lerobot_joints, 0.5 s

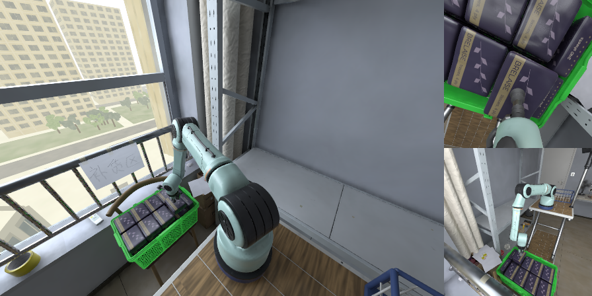R joints 17 77 8 88 140 -6 -16, 807 -108 672, 19 1 -98, 61 -78 11, 0. Camera 161 143 1492, 56 -62 -55, -74 -67 0
{"j1.pos": 17.4, "j2.pos": 77.2, "j3.pos": 7.5, "j4.pos": 87.8, "j5.pos": 140.0, "j6.pos": -6.0, "j7.pos": -15.5, "grip.pos": 0}

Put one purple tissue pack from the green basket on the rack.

{"j1.pos": 25.2, "j2.pos": 62.8, "j3.pos": 5.0, "j4.pos": 109.4, "j5.pos": 131.3, "j6.pos": 19.6, "j7.pos": -12.9, "grip.pos": 0}
